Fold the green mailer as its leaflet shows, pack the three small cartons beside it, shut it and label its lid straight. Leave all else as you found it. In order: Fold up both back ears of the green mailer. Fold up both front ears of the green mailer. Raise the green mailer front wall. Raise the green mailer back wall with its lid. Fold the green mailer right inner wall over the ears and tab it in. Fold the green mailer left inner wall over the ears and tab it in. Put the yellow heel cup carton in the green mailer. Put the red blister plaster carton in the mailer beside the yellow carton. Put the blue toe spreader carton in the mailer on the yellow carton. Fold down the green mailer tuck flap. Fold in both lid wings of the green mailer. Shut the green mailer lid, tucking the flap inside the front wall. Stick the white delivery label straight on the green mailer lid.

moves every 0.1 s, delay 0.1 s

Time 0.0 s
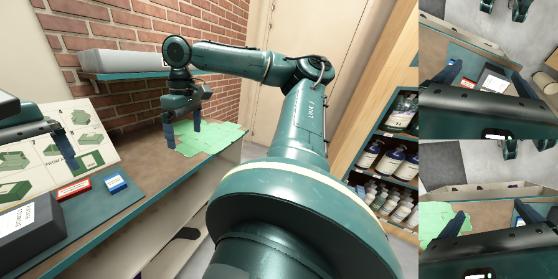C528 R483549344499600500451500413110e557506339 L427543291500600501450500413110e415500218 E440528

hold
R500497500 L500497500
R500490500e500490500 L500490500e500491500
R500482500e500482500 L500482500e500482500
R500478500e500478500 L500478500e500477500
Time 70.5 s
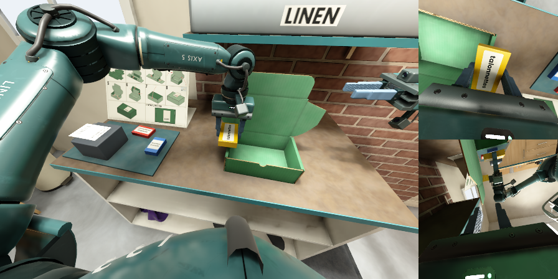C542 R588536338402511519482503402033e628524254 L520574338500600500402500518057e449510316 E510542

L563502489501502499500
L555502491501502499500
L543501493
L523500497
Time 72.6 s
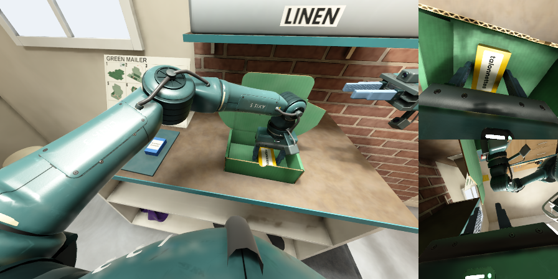C542 R588536338402511519482503402033e628524254 L552598332500600500402500521072e482527312 E510542

L497448501
L491446502
L472458505500499500500
L451475509500497500500e451475511
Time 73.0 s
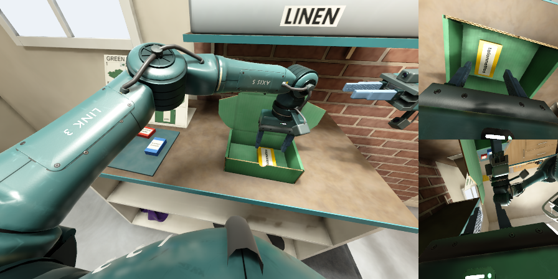C542 R588536338402510518482503402033e628524254 L549577333500600500402500521072e475515312 E510542

L438490511499496500500e440481512
L434497512499496500500
L433501512499497501500
L433501512500496501500
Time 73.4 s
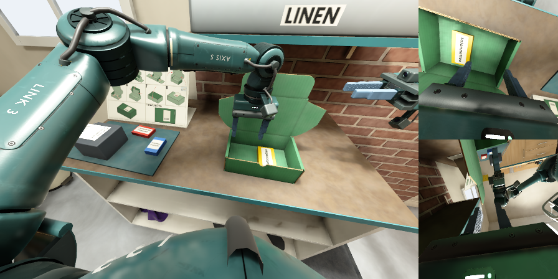C542 R588536338402511518482503402033e628524254 L528573337500600500401500517072e456510316 E510542

L434502513500492501500e441497496
L435502515500488500500e445498492
L436502518499482500500e449501490
L436503521499476501500e453503488
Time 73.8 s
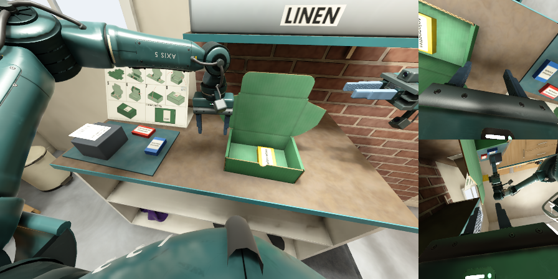C542 R588536338402511519482503402033e628524254 L497573344501600501400501503072e425509313 E510542

L437503523500470501500e459504487
L438504525500466501500e463505486
L438506526500464501500e468506486
L439508526500464501500e472507487
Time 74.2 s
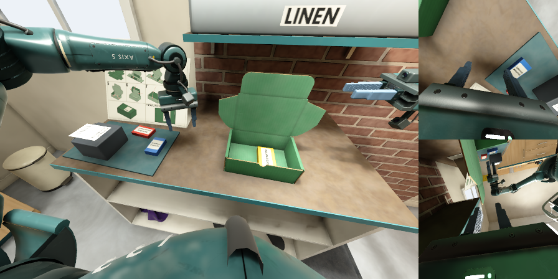C542 R588536338402511519482503402033e628524254 L474575352500600500406500465072e413511309 E510542

L440511525500466500500e475510489
L440514525500467500500e479511491
L442517524500468501500e484512493
L446518522501470501500e487515496
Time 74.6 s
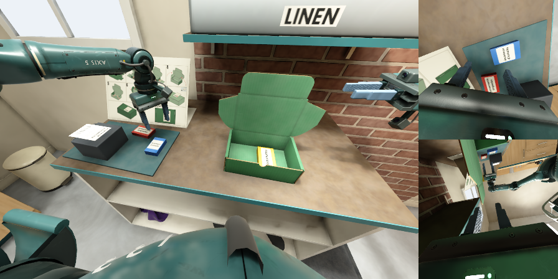C542 R588536338402511519482503402033e628525254 L445580364501600499439500420072e401516304 E510542

L456521518501476501500e489519498
L469522512500483500500e494516501
L485514507500491500500e498510502
L496505503
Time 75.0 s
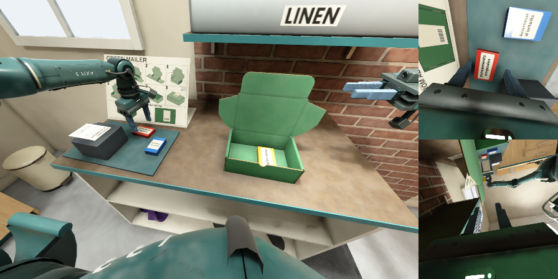C542 R588536338402511519482503402033e628524253 L430587370500600500466500406072e398521304 E510542

hold
hold
L500500500
hold
L500504501
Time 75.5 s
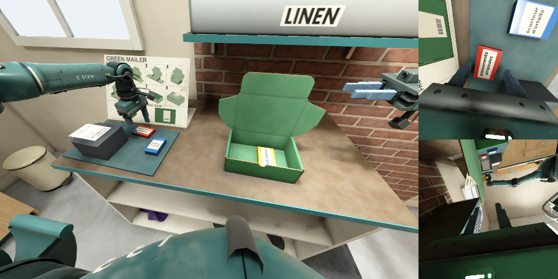C542 R588536338402511519482503402033e628524254 L428589371500600500469500405072e397522304 E510542

L499512503500501500500
L499518504
L499520503
L500515501
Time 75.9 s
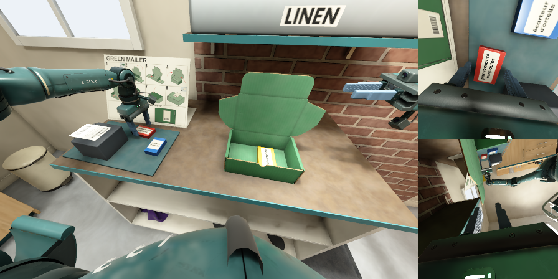C542 R588536338402511519482503402033e628524254 L428594372500600500468500405072e398524305 E510542

L500508499
L500502500
hold
L500500500500500500496
hold
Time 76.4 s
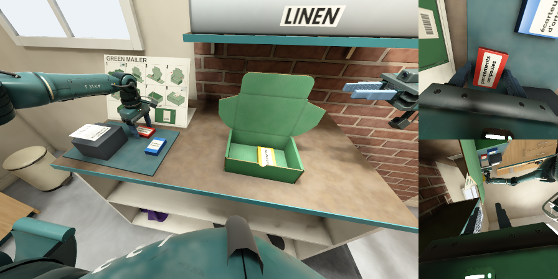C542 R588536338402511519482503402033e628524254 L428597372500600500468500405072e398526305 E510542

hold
L500500500500500500496
hold
L500500500500500500496
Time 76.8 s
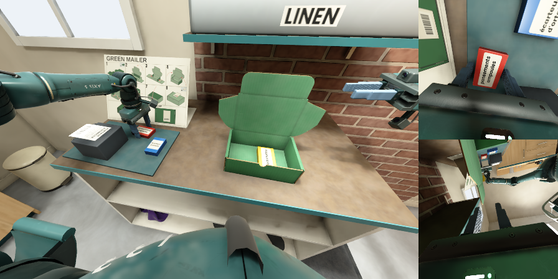C542 R588536338402511519482503402033e628524254 L428597372500600500468500405064e398526305 E510542

hold
L500500500500500500496
hold
L500500500500500500496
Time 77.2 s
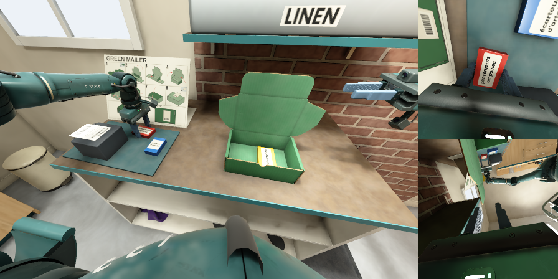C542 R588536338402511519482503402033e628524254 L428597372500600500468500405056e398526305 E510542

hold
hold
L500500500500500500496
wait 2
L505482498500503500500
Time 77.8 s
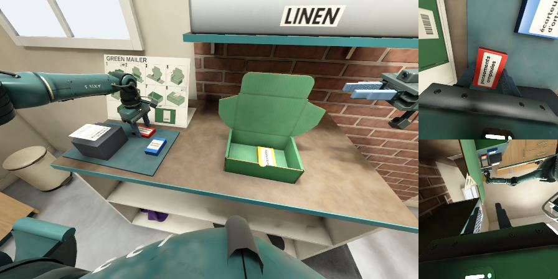C542 R588536338402511519482503402033e628524254 L428597372500600500468500405054e398526305 E510542

L513464495500507500500
L529457487500517500500
L544464480500526500500e507480499
L555472475500533500500e512481503
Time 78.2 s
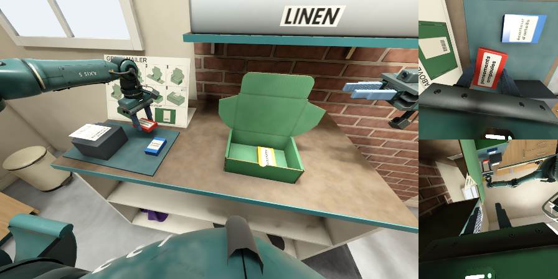C542 R588536338402511518482503402033e628524254 L439582367500600500447500415054e399519304 E510542

L561478472499536500500
L564485470499538500500
L564490471500539500500
L564493471500541499500e529491513
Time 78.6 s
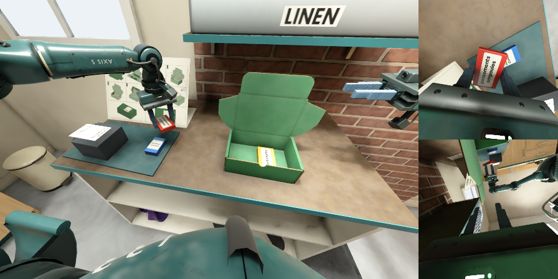C542 R588536338402511518482503402033e628524254 L465575355499600501411500455054e407514308 E510542

L565495472499540499500e534492514
L565497474499535499500e541493515
L566499477500529500500
L567501481500521500500
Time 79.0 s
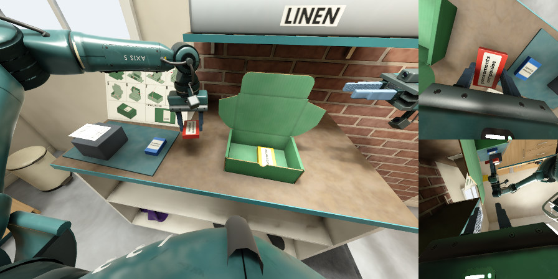C542 R588536338402511518482503402033e628524254 L492574344500600500400500505054e424511314 E510542

L567502485500513500500
L568503488500507499500
L567502490500504499500e561503502
L558503491500503499500e555503498
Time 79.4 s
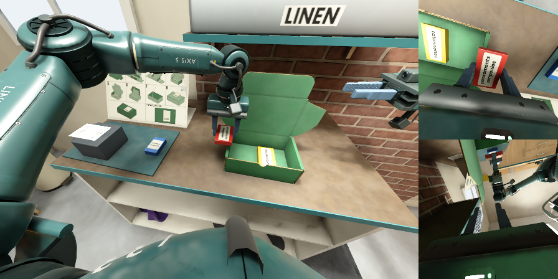C542 R588536338402511519482503402033e628524254 L517575339499600500402499519054e442512317 E510542

L545502493
L525501497501501499500
hold
L500500501
